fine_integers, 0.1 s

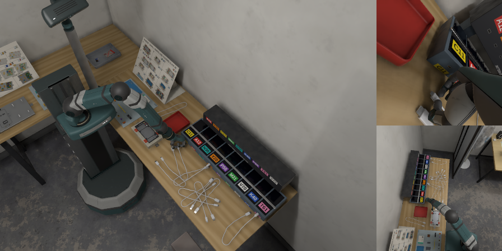R 467 403 2, 19 -23 -95, 36 92 -16, 2, tips 18 34 104, 19 58 105, 7 43 72. Base. Camera 1323 -140 1703, -46 34 -82, 63 78 -3
46712,40280,190,5106,28544,-2941,206,1799,3391,10402,1865,5845,10519,665,4350,7237,0,0,0

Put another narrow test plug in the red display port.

46701,40304,-163,5104,28545,-2922,858,1775,3032,10622,1745,6378,10739,662,4351,7477,-11,0,0
